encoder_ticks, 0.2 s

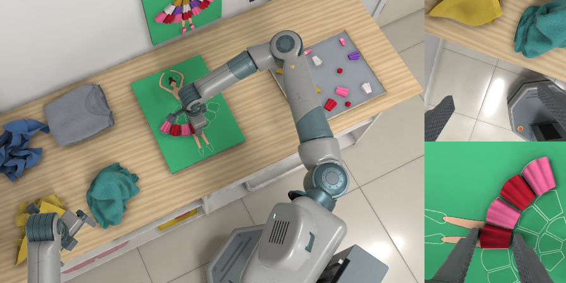R joints 97 45 -110 109 -90 74 1, 574 -249 836, 0 0 -100, 88 -47 0, 53. L joints 122 52 -104 103 -68 98 -130, 561 324 1104, 0 0 -100, 0 -100 0, 128. Torso joints 643. Base. Camera 118 228 2479, 21 -27 -94, -81 -59 -1
3157,2561,794,3287,1025,2893,2059,53,3441,2639,870,3215,1272,3160,567,128,643,0,0,2048

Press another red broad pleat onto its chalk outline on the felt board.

3156,2562,794,3286,1024,2893,2058,58,3441,2639,870,3214,1272,3160,567,128,643,0,0,2048
